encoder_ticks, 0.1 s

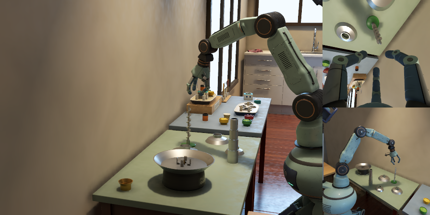R joints 47 17 90 5 45 -22, 390 -431 296, 20 -30 -93, 87 -39 31, 49, tips 0 -33 147, 28 16 147, -28 16 147. Torso joints 187. Base. Camera 658 1588 650, -4 -98 -21, -100 4 0
2583,2238,3072,2107,2564,1795,49,0,-33,147,28,16,147,-28,16,147,187,0,0,2048

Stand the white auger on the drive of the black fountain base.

2585,2289,2987,2117,2664,1700,49,0,-32,147,28,17,147,-28,17,147,187,0,0,2048
